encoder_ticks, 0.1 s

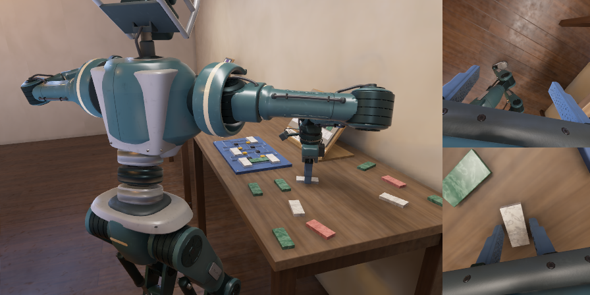R joints 103 85 -123 125 -101 74 -66, 325 -365 18, 0 -1 -100, 96 29 0, 41. L joints 131 99 -118 127 -87 104 -90, 293 411 152, 0 0 -100, 86 -50 0, 110. Torso joints 400. Base. Camera -614 -585 485, 81 47 -36, 49 -87 -3
3224,3017,653,3467,902,2887,1298,41,3536,3180,710,3497,1054,3232,1019,110,400,0,0,2048

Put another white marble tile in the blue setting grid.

3224,3017,653,3467,903,2887,1298,1,3536,3180,710,3497,1054,3232,1019,110,400,0,0,2048
